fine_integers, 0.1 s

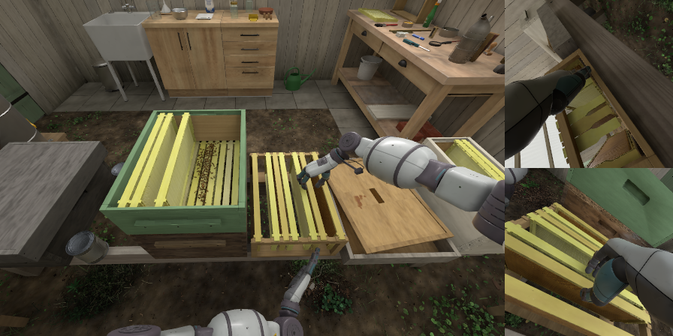R 744 -269 686, 0 0 -100, -2 100 0, 38, tips 21 29 153, 30 87 154, 6 88 155. L 474 -144 552, 94 33 -3, -33 94 7, 35, tips 72 -128 92, 37 -177 120, 7 -190 126. Base. Head 0 49. Camera 202 0 1420, 66 0 -75, 0 -100 0
74402,-26929,68578,340,-31398,-18,3825,2145,2885,15266,2979,8721,15440,583,8780,15460,47367,-14436,55211,-2169,15960,3123,3528,7191,-12791,9168,3723,-17738,11979,656,-18979,12555,0,0,0,-2,8506

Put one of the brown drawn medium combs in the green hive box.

74402,-26929,67278,331,-31400,-14,3829,2163,2886,15268,2957,8718,15435,536,8746,15398,48566,-14336,55208,-2170,15973,3126,3531,7189,-12788,9171,3724,-17736,11982,665,-18983,12548,2,4,-3,-5,8507
